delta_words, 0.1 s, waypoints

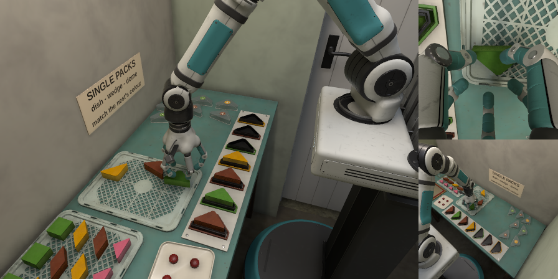R -78 601 621, 1 100 0, -40 0 92, 60, tips 0 -38 147, 36 -12 147, 22 31 146, -22 31 146, -36 -12 147. Base. Camera 662, 0 62 78, 100 0 0

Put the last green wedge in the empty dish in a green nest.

R left 17 down 8 near 7 ccw 1t500500500i499500500m500499501r500499500l501501500 B500500500
